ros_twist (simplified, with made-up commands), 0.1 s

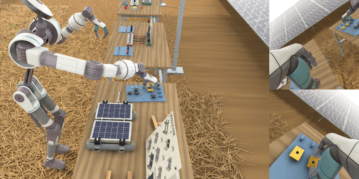R 920 28 31, 0 0 -100, 100 10 0, 28, tips 24 24 133, 25 92 135, 9 55 93. L 445 524 290, 0 1 -100, -100 0 0, 40, tips 21 -28 153, 33 -89 155, 9 -88 155. Base. Camera 807 -1739 1232, -1 83 -56, 100 3 2

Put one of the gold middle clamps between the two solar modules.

right_twist: {linear: {x: 0.003, y: -0.002, z: -0.045}, angular: {x: 0.00, y: 0.00, z: 0.00}}
right_gripper: {position: 0.028}
right_thumb: {thumb_x: 0.000, thumb_y: 0.000, thumb_z: 0.000}
right_index: {index_x: 0.000, index_y: 0.000, index_z: 0.000}
right_middle: {middle_x: 0.000, middle_y: 0.000, middle_z: 0.000}
left_twist: {linear: {x: 0.000, y: 0.000, z: 0.000}, angular: {x: 0.00, y: 0.00, z: 0.00}}
left_gripper: {position: 0.040}
left_thumb: {thumb_x: 0.000, thumb_y: 0.000, thumb_z: 0.000}
left_index: {index_x: 0.000, index_y: 0.000, index_z: 0.000}
left_middle: {middle_x: 0.000, middle_y: 0.000, middle_z: 0.000}
cmd_vel: {linear: {x: 0.000, y: 0.000}, angular: {z: 0.00}}
